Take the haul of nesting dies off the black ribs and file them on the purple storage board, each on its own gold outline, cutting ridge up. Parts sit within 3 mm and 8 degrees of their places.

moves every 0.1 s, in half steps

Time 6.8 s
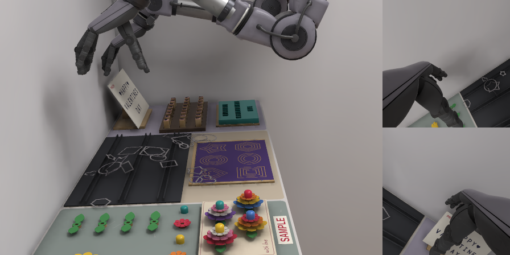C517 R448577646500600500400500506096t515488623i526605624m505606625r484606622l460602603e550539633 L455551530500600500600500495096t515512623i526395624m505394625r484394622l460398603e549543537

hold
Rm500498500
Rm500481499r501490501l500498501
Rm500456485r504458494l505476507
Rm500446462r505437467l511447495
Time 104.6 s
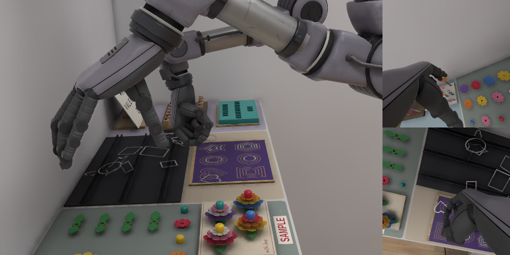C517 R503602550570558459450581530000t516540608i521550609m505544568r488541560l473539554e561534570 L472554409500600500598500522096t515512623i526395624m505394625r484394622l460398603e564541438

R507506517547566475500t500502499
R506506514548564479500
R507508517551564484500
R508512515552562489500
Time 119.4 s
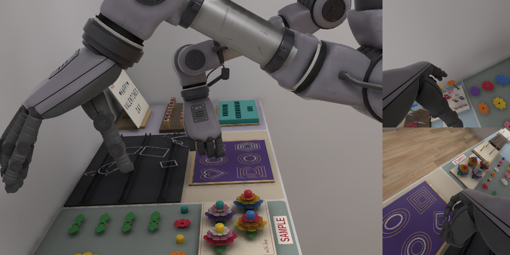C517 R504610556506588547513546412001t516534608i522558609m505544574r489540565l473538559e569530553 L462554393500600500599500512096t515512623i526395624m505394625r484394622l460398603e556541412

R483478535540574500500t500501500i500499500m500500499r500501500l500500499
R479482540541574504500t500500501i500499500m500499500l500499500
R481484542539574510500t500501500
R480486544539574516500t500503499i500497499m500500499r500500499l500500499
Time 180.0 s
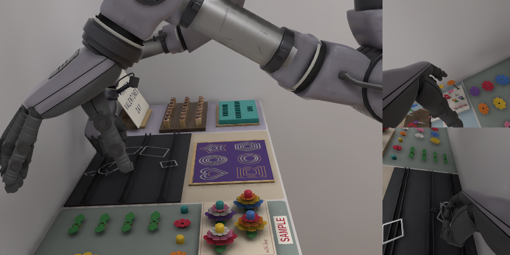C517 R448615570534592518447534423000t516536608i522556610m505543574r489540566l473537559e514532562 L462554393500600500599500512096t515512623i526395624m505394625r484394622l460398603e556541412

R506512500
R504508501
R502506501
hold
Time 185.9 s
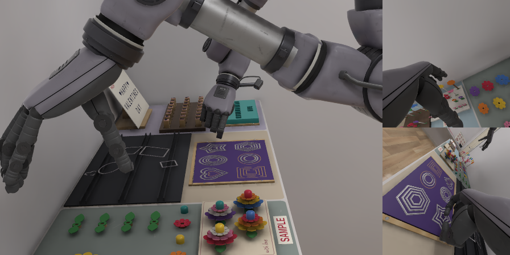C517 R510617604476597503473496404004t515532609i522561609m505543574r489540566l473538559e553503598 L462554393500600500599500512096t515512623i526395624m505394625r484394622l460398603e556541412

R480440490484518464500t500496499i500504500
R471442487481526446500t500496500
R462450482482532436500
R462460482487534433500
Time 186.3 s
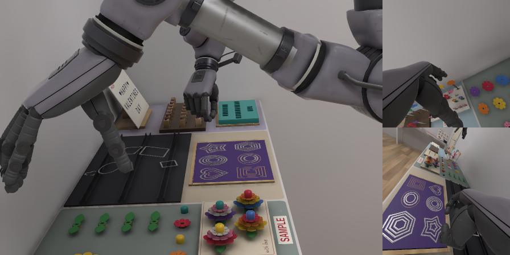C517 R505605600515598491453499412010t515528608i522564609m505543574r489540566l473538559e548494604 L462554393500600500599500512096t515512623i526395624m505394625r484394622l460398603e556541412

R461468478494538431500
R457472476503540430500
R456478474513544429500
R454482473521546431500
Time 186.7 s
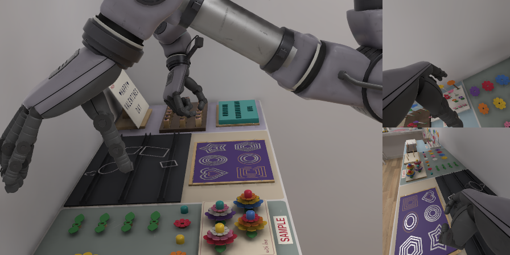C517 R497599595559579483436533431010t515528608i522564609m505543574r489540566l473538559e542501601 L462554393500600500599500512096t515512623i526395624m505394625r484394622l460398603e556541413

R456488472530550436500
R456492472537552440500
R458494473544552446500
R458496473548552452500
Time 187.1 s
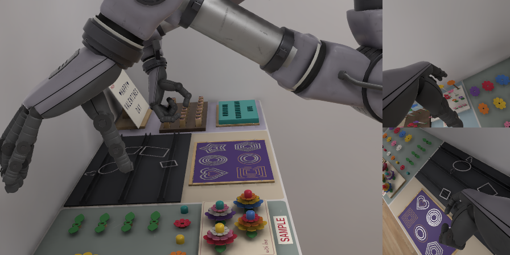C517 R488596589580554474441576472010t515528609i522564609m505543574r489540566l473538559e534514591 L462554393500600500599500512096t515512623i526395624m505394625r484394622l460398603e556541413

R459498471554554462500
R461500469557556470500
R463502472560558476500
R463504472562558483500
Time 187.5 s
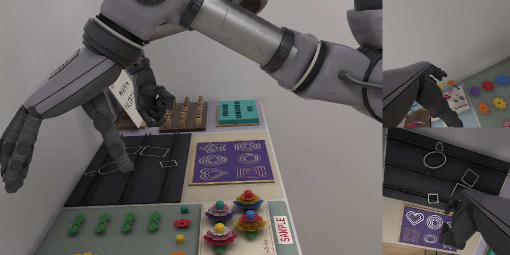C517 R479595582577550461459586531010t515528609i522564609m505543574r489540566l473538559e529523581 L462554393500600500599500512096t515512623i526395624m505394625r484394622l460398603e556541413

R463506470564560490500
R464508468563560498500
R466510467563560507500
R464514466561558512500
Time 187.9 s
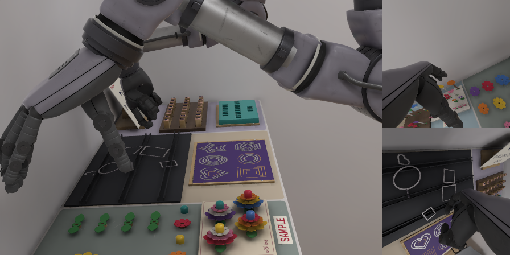C517 R470598575557571458486558580010t515528609i522564609m505543574r489540566l473538559e527532566 L462554393500600500599500512096t515512623i526395624m505394625r484394622l460398603e556541413

R467518465559556518500
R465522464559558525500
R467532463556556530500
R466536460555554533500
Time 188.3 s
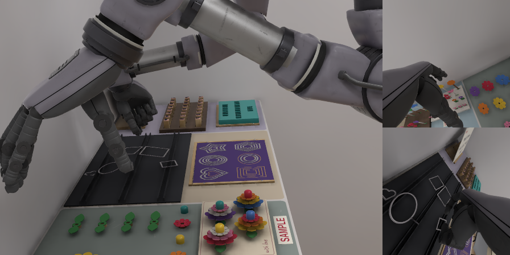C517 R461604568525594476519519596010t515528609i522564609m505543574r489540566l473538559e525539547 L462554393500600500599500512096t515512623i526395624m505394625r484394622l460398603e556541413

R467540463546546533500
R472542468537538530500
R480534477526528523500
R488524486516516515500
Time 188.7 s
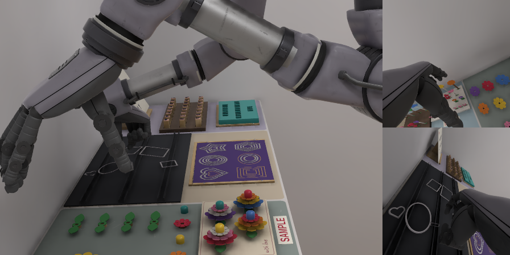C517 R454612562502600498541501591010t515528609i522564609m505543574r489540566l473538559e521540532 L462554393500600500599500512096t515512623i526395624m505394625r484394622l460398603e556541413

R494514494508508509500
R499504498503502503500
hold
hold
hold
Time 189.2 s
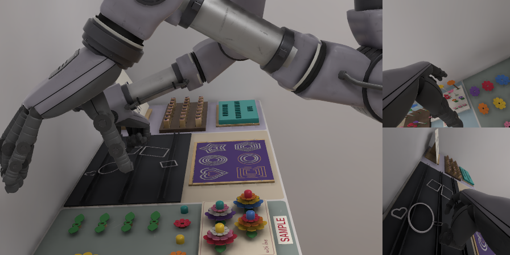C517 R454613562500600500543500590010t515528609i522564609m505543574r489540566l473538559e521540530 L462554393500600500599500512096t515512623i526395624m505394625r484394622l460398603e556541412

hold
R499514502
R498528499
R498532499
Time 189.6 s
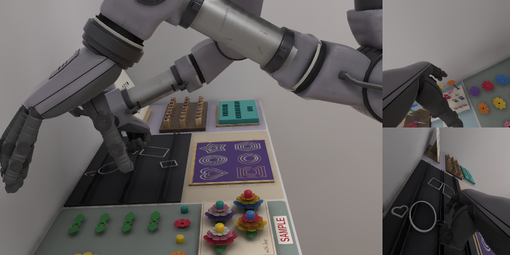C517 R454617562500600500543500590010t515528609i522564609m505543574r489540566l473538559e519540530 L462554393500600500599500512096t515512623i526395624m505394625r484394622l460398603e556541412

R498530499
R500526500
R500518500
hold
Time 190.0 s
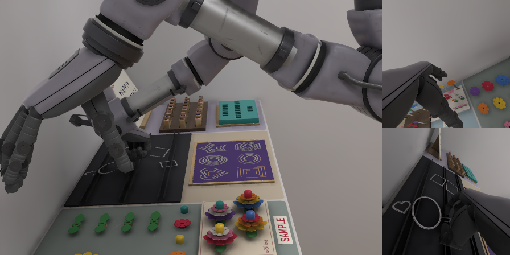C517 R454622562500600500543500590010t515528609i522564609m505543574r489540566l473538559e516539529 L462554393500600500599500512096t515512623i526395624m505394625r484394622l460398603e556541412

hold
R500500500t500504500i500499500
Rt500507500i499495500
hold
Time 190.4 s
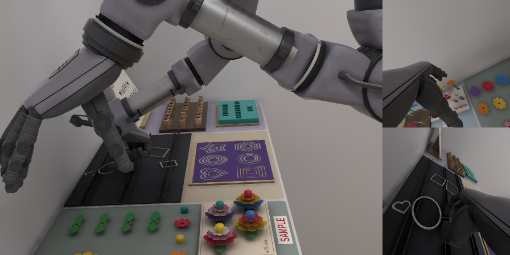C517 R453622562500600500543500590004t515533609i522561609m505543574r489540566l473538559e516539529 L462554393500600500599500512096t515512623i526395624m505394625r484394622l460398603e556541412

Rt500503500i499495500
Rt500501500i499495500
Rt500501500i499495500
Rt500502500i499495500
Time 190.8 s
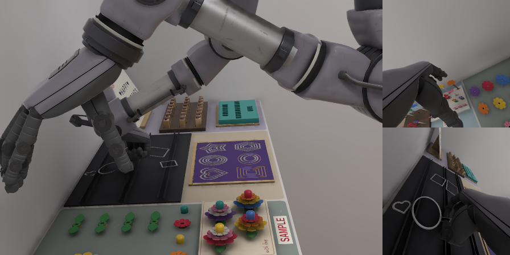C517 R453622562500600500543500590000t515535609i522555609m505543574r489540566l473538559e516539529 L462554393500600500599500512096t515512623i526395624m505394625r484394622l460398603e556541412

Rt500504500i499495500
Rt500504500i499495500
Rt500504500
Rt500504500
Rt500501499i500498499
